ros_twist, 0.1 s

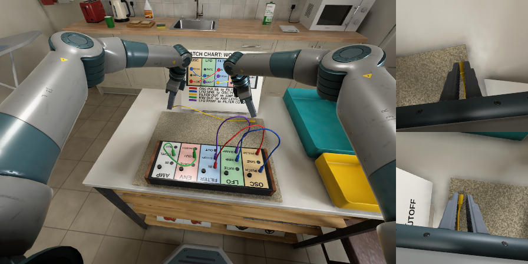R 735 -201 71, -3 -49 -87, -100 5 1, 18. L 760 211 65, 2 29 -96, 100 -7 0, 11. Base. Head 6 47. Camera 137 8 563, 67 7 -74, 10 -100 0

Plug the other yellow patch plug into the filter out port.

right_twist: {linear: {x: -0.002, y: 0.008, z: -0.054}, angular: {x: -0.72, y: 0.03, z: -0.02}}
right_gripper: {position: 0.018}
left_twist: {linear: {x: 0.000, y: 0.011, z: 0.008}, angular: {x: -0.75, y: 0.05, z: -0.01}}
left_gripper: {position: 0.000}
cmd_vel: {linear: {x: 0.000, y: 0.000}, angular: {z: 0.00}}
head: {pan: 0.00, tilt: 0.00}
